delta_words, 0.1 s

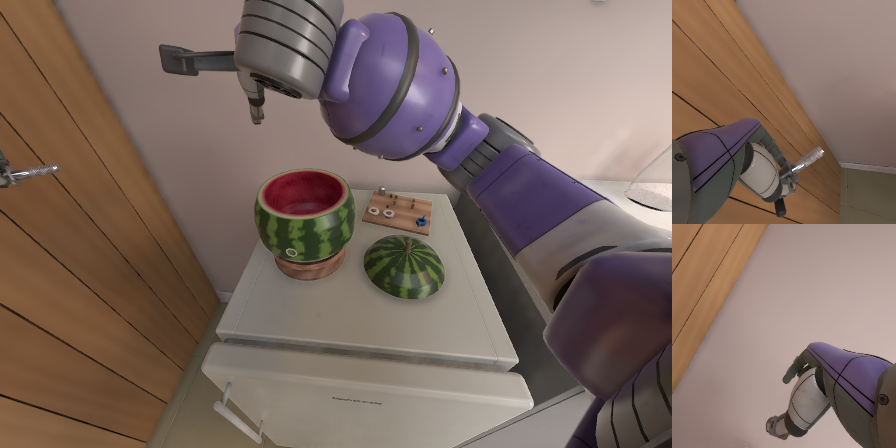R -126 98 414, -31 77 55, -16 -62 77, 34, tips 15 13 124, 15 81 126, 6 44 75, -10 40 66. L -513 186 331, -3 100 4, 57 5 -82, 7, tips 15 -32 124, 15 -63 125, 6 -45 63, -10 -43 56. Base. Head -33 41. Camera 451, 0 66 76, 100 0 0

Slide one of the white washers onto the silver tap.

R right 36 down 51 away 42 tipaway 2 tipright 19 close 1t500500500i500500500m500500500r500500500 L right 0 close 7t501487496i502512496m500500500r500500500 B500500500
